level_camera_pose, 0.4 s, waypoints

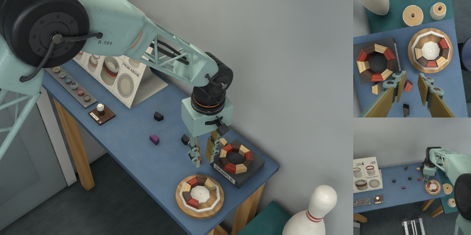R 84 989 718, 0 100 -1, -91 0 -40, 34. Base. Camera 1069, 0 75 66, 100 0 0
R521747429500600499409500460034 B500500500

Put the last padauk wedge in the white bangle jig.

R518749438499600500402499479034
